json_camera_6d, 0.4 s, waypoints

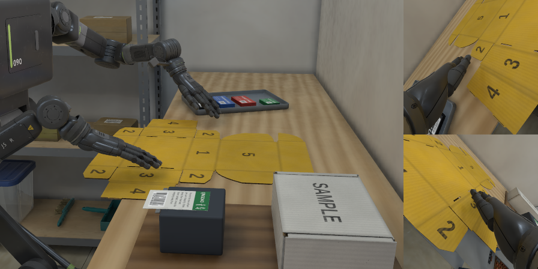R -205 104 1192, 14 93 35, 96 -21 16, 30, tips 56 104 74, 27 144 97, 5 153 102, -17 145 98, -40 123 85. L -47 -65 1625, -8 95 31, -85 -22 47, 29, tips 55 -104 75, 27 -144 97, 4 -152 105, -17 -145 97, -40 -123 85. Base. Camera 1302, 1 -95 -32
{"right": {"position": [-0.205, 0.104, 1.192], "rotation": [-0.224, -0.318, 0.921, 0.965, -0.207, 0.163], "gripper": 0.030, "thumb": [0.056, 0.104, 0.074], "index": [0.027, 0.144, 0.097], "middle": [0.005, 0.153, 0.102], "ring": [-0.017, 0.145, 0.098], "little": [-0.040, 0.123, 0.085]}, "left": {"position": [-0.047, -0.065, 1.625], "rotation": [-0.517, 0.231, -0.824, -0.853, -0.225, 0.472], "gripper": 0.029, "thumb": [0.055, -0.104, 0.075], "index": [0.027, -0.144, 0.097], "middle": [0.004, -0.152, 0.105], "ring": [-0.017, -0.145, 0.097], "little": [-0.040, -0.123, 0.085]}, "base": [0.000, 0.000, 0.000]}

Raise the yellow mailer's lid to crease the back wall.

{"right": {"position": [-0.271, 0.094, 1.288], "rotation": [-0.465, -0.290, 0.837, 0.850, -0.411, 0.330], "gripper": 0.029, "thumb": [0.056, 0.104, 0.074], "index": [0.027, 0.144, 0.096], "middle": [0.005, 0.153, 0.102], "ring": [-0.017, 0.145, 0.098], "little": [-0.040, 0.124, 0.085]}, "left": {"position": [0.045, -0.053, 1.656], "rotation": [-0.840, 0.152, -0.521, -0.537, -0.093, 0.838], "gripper": 0.031, "thumb": [0.056, -0.103, 0.075], "index": [0.027, -0.144, 0.096], "middle": [0.004, -0.155, 0.102], "ring": [-0.017, -0.144, 0.097], "little": [-0.040, -0.123, 0.085]}, "base": [0.000, 0.000, 0.000]}
